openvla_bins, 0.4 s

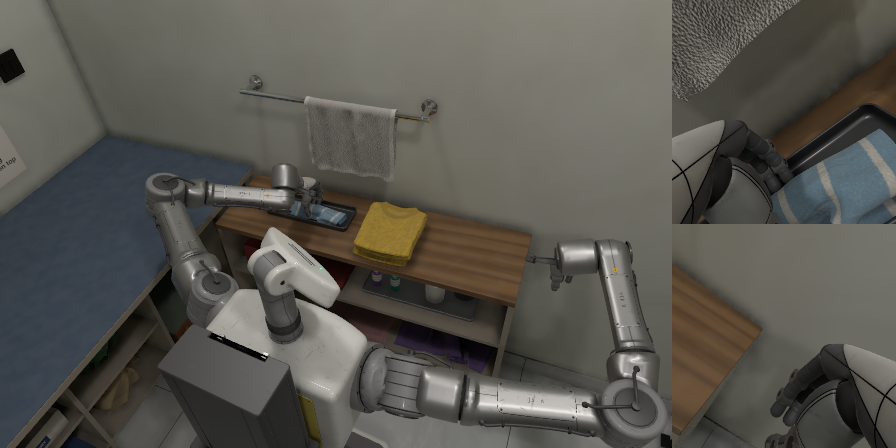R 561 145 1316, 9 73 68, 44 -64 63, 17, tips 16 34 134, 25 67 136, 7 67 135, -11 67 132. L -78 -56 1735, 9 73 68, -40 65 -64, 42, tips 14 -21 134, 25 -80 135, 6 -80 136, -12 -80 131. Base. Camera 1161, -9 -73 -68

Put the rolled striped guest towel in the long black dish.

128 128 128 128 128 128 41 128 128 128 128 128 128 128 128 128 128 128 128 126 116 117 128 128 128 104 128 128 128 128 128 128 128 128 128 128 128 128 128 128 128
